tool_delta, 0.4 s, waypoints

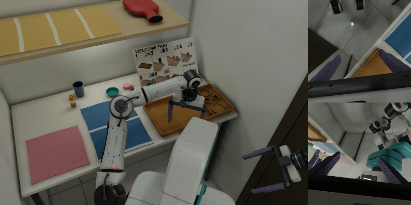R 414 895 544, -77 63 8, 5 19 -98, 128. L 170 882 798, 0 100 0, -95 0 30, 128. Base. Camera 1085, 2 69 73, 100 -3 0

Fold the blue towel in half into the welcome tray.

R533408582484541532500 L500500501 B500500500
